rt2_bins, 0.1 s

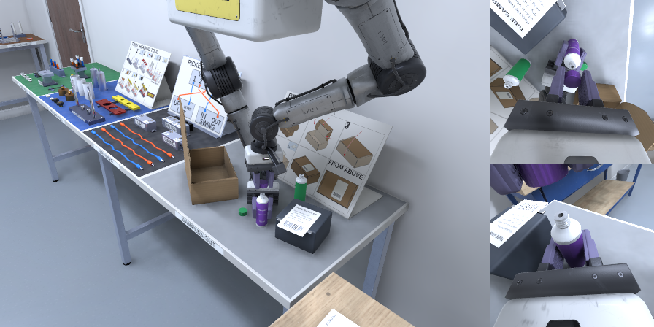R -66 17 49, 70 69 -18, 70 -71 0, 33. L -69 14 148, 0 0 -100, 85 -53 0, 26. Base. Camera 530 619 688, -58 -65 -49, -75 66 0

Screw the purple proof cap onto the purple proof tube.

0 128 128 128 128 128 128 178 128 128 123 128 128 128 193 128 128 128
